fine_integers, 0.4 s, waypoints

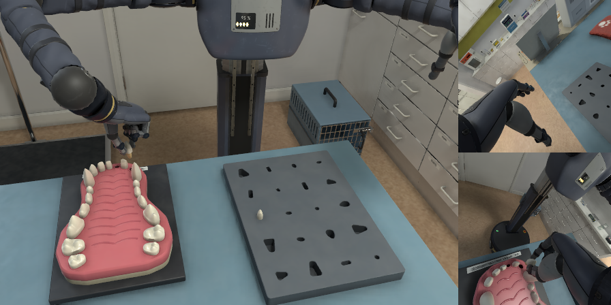R 407 -304 124, 0 0 -100, -77 64 0, 4, tips 15 33 125, 16 58 126, 7 45 65, -10 42 58, -22 41 53. L 546 274 324, 0 0 -100, -100 0 0, 96, tips 15 12 123, 21 -106 124, 4 -106 125, -13 -107 122, -28 -104 102. Base. Camera 1133 -159 682, -77 8 -63, 8 100 2
40741,-30421,12389,13289,-28417,-9,367,1544,3251,12460,1586,5787,12577,664,4451,6519,-1001,4240,5783,-2169,4106,5262,54550,27357,32423,22215,-22208,7,9600,1508,1201,12308,2108,-10565,12424,400,-10619,12530,-1252,-10691,12154,-2812,-10438,10221,0,0,0

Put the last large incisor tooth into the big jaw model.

40783,-30393,12066,13300,-28389,45,19,1627,3799,12325,1671,5387,12404,664,4450,6699,-1002,4142,5962,-2069,4006,5462,54586,27372,32438,22213,-22209,6,9600,1508,1201,12308,2108,-10565,12424,400,-10618,12530,-1252,-10691,12154,-2812,-10438,10221,9,-1,-3
